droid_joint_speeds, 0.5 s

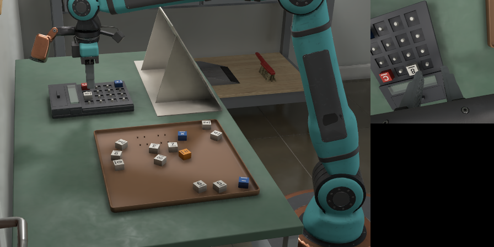R joints 18 12 90 0 78 -18, 740 -222 98, 0 0 -100, 1 100 0, 31. Base. Camera 822 1364 791, -19 -86 -46, -98 21 2

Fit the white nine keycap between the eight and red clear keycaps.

[-0.32, -0.14, 0.16, 0.00, -0.01, 0.60, 0.72, 0.000, 0.000, 0.000]
